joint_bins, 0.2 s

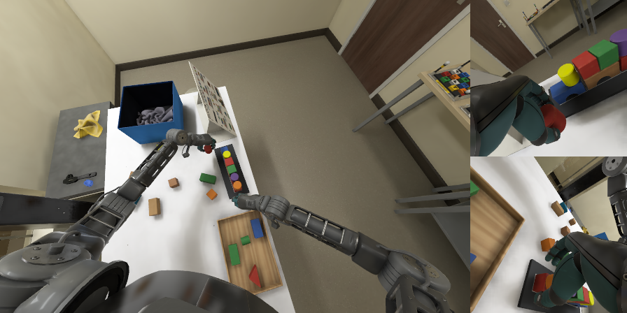R joints 39 41 -93 110 -132 30 135, 309 -4 112, 35 13 -93, -35 94 0, 61, tips 15 9 124, 24 84 126, 6 85 125, -10 40 65. L joints 9 30 -17 81 58 -54 -48, 516 273 93, 1 0 -100, -67 74 0, 36, tips 15 -21 124, 24 -72 125, 6 -72 125, -10 -42 57. Torso joints 505. Base. Head 17 69. Camera 213 17 903, 35 11 -93, 30 -95 0

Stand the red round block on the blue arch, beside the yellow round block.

128 128 128 128 128 128 128 161 128 128 128 128 128 128 128 128 128 128 128 128 134 118 123 139 103 125 162 57 128 129 128 128 127 128 128 128 128 128 128 128 128 128 128 128 128 128
